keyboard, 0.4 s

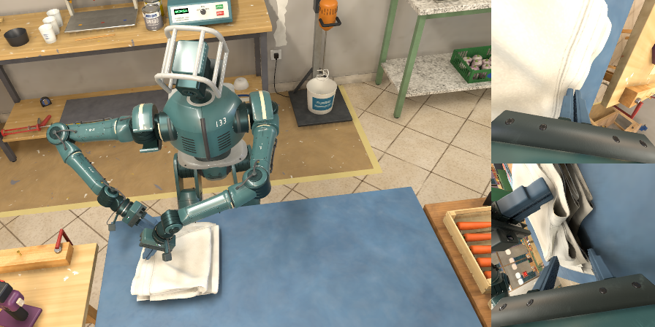R -408 1239 890, 76 57 -31, -54 82 19, 55. L -421 1231 774, -57 82 -6, -81 -57 -9, 2. Base. Camera 1289, -4 72 70, 100 6 0

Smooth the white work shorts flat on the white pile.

R> a1 r10 w2 i1 L> f1 z4
